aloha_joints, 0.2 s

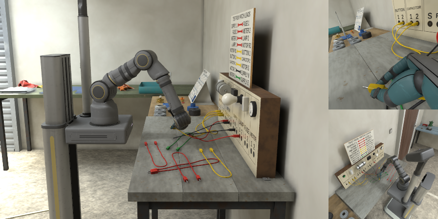R joints 16 49 -1 104 -117 -77 95, 395 76 60, -58 62 -53, 73 69 0, 0, tips 14 31 104, 13 49 105, 4 34 54. Torso joints 561. Base. Camera 372 -1561 499, -1 98 -21, 100 1 0
[0.285, 0.848, -0.024, 1.823, -2.046, -1.340, 1.658, 0.00, 0.014, 0.031, 0.104, 0.013, 0.049, 0.105, 0.004, 0.034, 0.054, 0.561, 0.000, 0.000, 0.000]

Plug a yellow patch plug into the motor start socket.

[0.359, 0.719, 0.037, 2.073, -1.718, -1.136, 1.597, 0.00, 0.017, 0.061, 0.087, 0.020, 0.019, 0.087, 0.004, 0.034, 0.054, 0.562, 0.000, 0.000, 0.000]
